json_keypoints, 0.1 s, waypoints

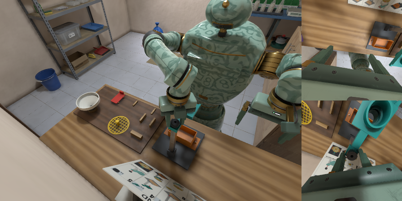R 585 23 273, 2 0 -100, -69 72 -1, 41. L 480 264 301, 0 0 -100, 0 -100 0, 110. Base. Camera 869 161 719, -52 -45 -72, -60 80 -7
{"right": {"points": [582.4, 23.0, 392.7, 606.2, 1.1, 273.2, 563.7, 45.3, 272.3]}, "left": {"points": [480.8, 263.9, 420.9, 480.6, 198.9, 300.9, 480.4, 328.9, 300.8]}, "base": [0.0, 0.0, 0.000]}

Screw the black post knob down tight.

{"right": {"points": [583.2, 24.0, 392.9, 611.5, 8.4, 273.3, 558.6, 39.5, 272.5]}, "left": {"points": [480.4, 264.0, 421.0, 480.5, 198.9, 301.0, 480.3, 328.9, 300.9]}, "base": [0.2, 0.4, 0.000]}
